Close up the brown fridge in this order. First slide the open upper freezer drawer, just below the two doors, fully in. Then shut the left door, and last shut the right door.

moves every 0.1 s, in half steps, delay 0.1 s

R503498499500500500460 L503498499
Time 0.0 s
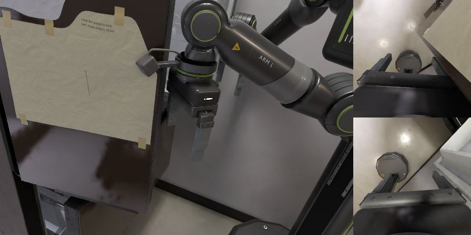C529 R554576458500600500460500592110e594548513 L510565350500600500460500592110e579536350

R499508490497502501460
R496520476491502499460
R490532466488504500500
R483540462486506503500
R477544461487508506460
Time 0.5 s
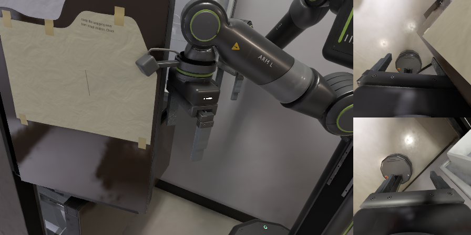C529 R552583451500600492463508593083e598556505 L510565350500600500460500592110e579535350

R472548462490510508460
R467554462491512511460
R462558463492512514460 L504498498500500500460
R455558466493512515460 L507502497501502503460
R451560468495512516500 L510508492502506504460
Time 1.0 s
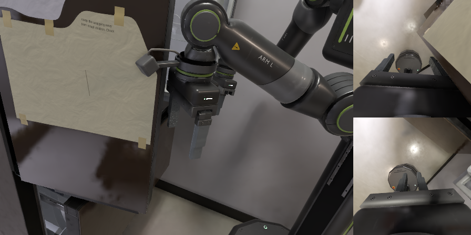C529 R543598442490598484471513595018e605566491 L510565350500600500461500592089e579535350

R449562472498512520500 L511516486505510508460
R444560476499512521500 L509520482505514510460
R441558478501512522500 L505522480505518510460
R439558482503510523500 L502526480504520512462
R438556486505510522500 L500530481505522515500
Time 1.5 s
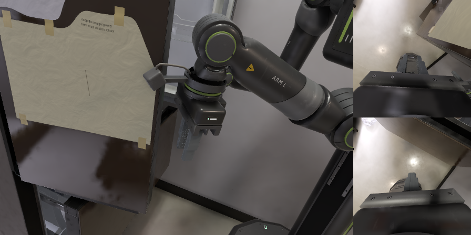C529 R527615435472595485480510597000e609572475 L511571345492600505473493596017e584542348

R436552490507510523500 L499530483506524517500
R435548491506508525500 L494530483505526519500
R437544492506506525500 L491532483504528521500
R438538495507506523500 L488532486504528521500
R437532500507504523500 L487530487501526522500
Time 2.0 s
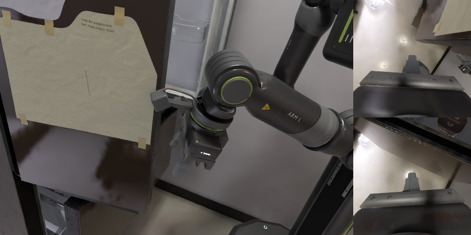C529 R509630431452587492486501599000e605574464 L509580341477596513500487599000e590549344

R438524502505502522500 L483530490503526523500
R441518504506502520500 L479530492503526523500
R445510506506502520500 L476528493502526524500
R446504507506502517500 L477526496502524524500
R448500513505502515500 L476524497502522524500
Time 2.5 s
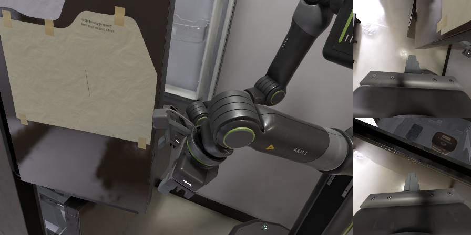C529 R493636432436577498488493599000e595574459 L503589339461589522528488595000e595553340

R448496517505502515500 L474522501502522524500
R432496527506500513500 L471522501502520524500
R417496534505500510500 L468520502501518522500
R411496535507502509500 L468518506501516522500
R417496534506502506500 L470514508501514522500
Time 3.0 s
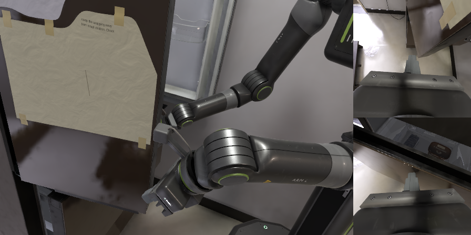C529 R475637438428569503491486599000e581571458 L495595339447579532547496588000e596554335

R430496528505502503500 L475512506500512519500
R443494524 L477506507501510517500
R459494517 L479504508501508517500
R470494515503500499500 L483502509501506514500
R477494512 L486500508500504512500
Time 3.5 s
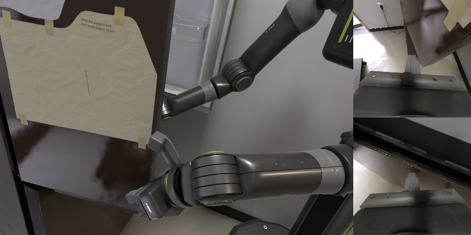C529 R458637444427568505492483598000e561562456 L487598341438569538556505583000e593551333

R483494509 L490498505499504509500
R491496507 L496500502500502504500
L499500502
hold
hold
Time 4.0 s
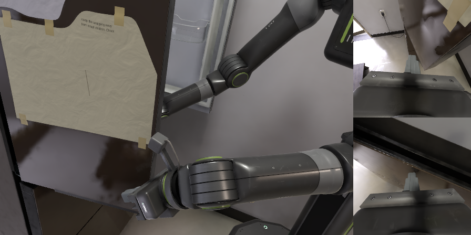C529 R456636445427568506492483598000e556559454 L485598342435565539557508581000e591549333

R493496508 L501500503
hold
hold
L501498503
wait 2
R494496506 L502500504502500501500
R500502493498496503500 L502498513502502501500
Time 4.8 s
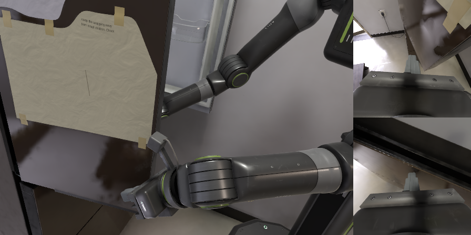C529 R456636445427568506492483598000e556559454 L485599342435565540557507582000e591550333

R512508477494490506500 L504496524503504499500
R527514455491486507500 L510496534505508499500
R543514444490484508500 L516498540507510500500
R553512431488482509500 L521496547508510498500
R557514425488480509500 L522496557509510496500
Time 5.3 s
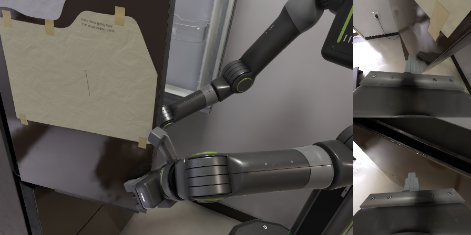C529 R461640435423564493481489598000e562563453 L485599350438564546562504578000e592550335

R561512418487478511500 L521496571508512498500
R561510413486476512500 L514496578508512498500
R562506409486478512500 L509496578508510498500
R561502406486480512500 L506496567505508499500
R559494402486482515500 L504498551505506499500
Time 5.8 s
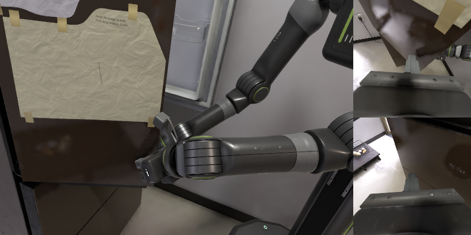C529 R478644411421553469462499593000e575569449 L488598370445561557570497572000e591550343

R559488402485484517500 L502498539503504499500
R553480404485486517500 L502498527501504498500
R548476408487488518500 L503496514
R538468413487490518500 L507498492
R531460421486494520500 L514502476500500500540
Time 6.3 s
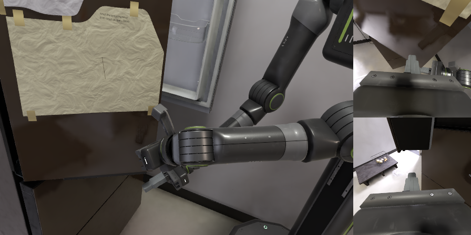C529 R493640385420535452450504586000e585571439 L488598378448561560572494569000e588547347

R523450430488496521500 L521502461500502500540
R515446439489500522500 L523500453500502500540
R504442454488504523500 L525500450500500500540
R495436466487506525500 L529500448498500499540
R487436483487510522500 L532500447498502499540
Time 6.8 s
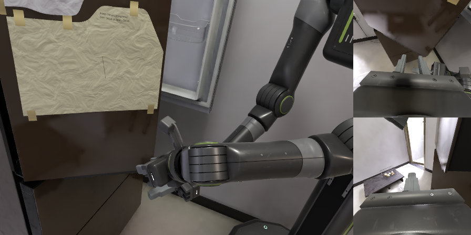C529 R496626368415512449449503586000e588570429 L493599366448561560572494569039e593552342

R481436496488512521500 L531500449498502499540
R480442509490516520500 L531498453500500500540
R478448524491518518500 L530498457501500498535
R476460539492520514500 L526498464
R478470552492522509500 L520498475498500499500
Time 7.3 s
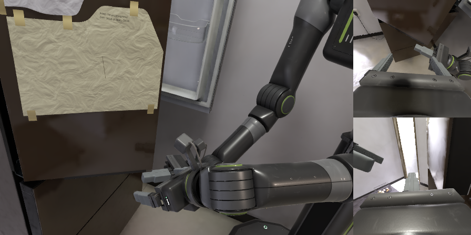C529 R490610370408491462461504592000e587569425 L502600353449562560573494568110e601558336

R482482561495522504500 L510498487
R484492570496520502500
R482498580497518501500
R477498589497518501500
R469500594498516499500
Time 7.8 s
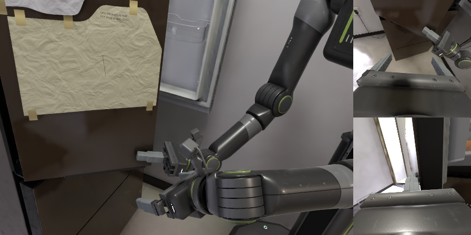C529 R484607389403487480479507598000e587570430 L503600350450563559573494568110e603559334

R463500589499512497500 L502498504
R457498586502508497500
R451496582502508497500
R445496576501506494500
R441498572502504489500
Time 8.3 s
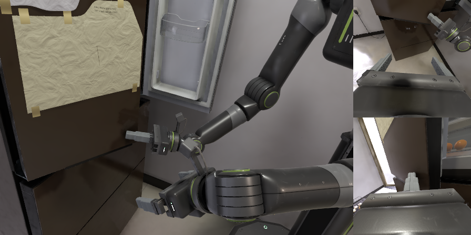C529 R471608413401490490489507599000e581571442 L503600350450563559573494568110e603559334

R439496563503502488500
R442496554503502488500
R449498542503500488500
R458498531503500488500
R468496523502500489500
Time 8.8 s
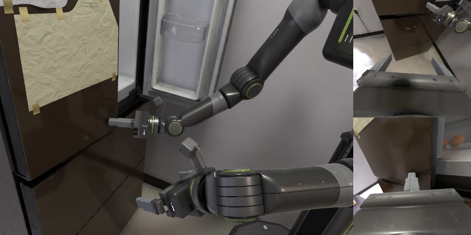C529 R454608428400501491491505599000e569566450 L503600350450563559573494568110e603559334

R475496515501500491500
R482498510501500494500
R489496507500500496500
R495496504
hold
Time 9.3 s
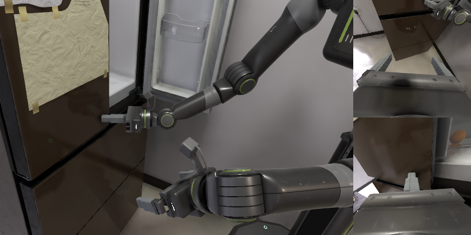C529 R449608431401508491491505599000e563563452 L504599350450563559573494568110e603559334

hold
hold
R496496502
R505502508
R519514516
R538530525501502498500
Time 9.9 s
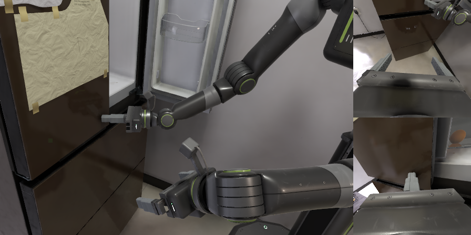C529 R449608431401508491491505599000e563563452 L503600350450563559573494568110e602559334

R555538529501504498500
R569544532498506499500
R576550536498506499500
R580552541501506498500 L501498498
R584552543499506497500
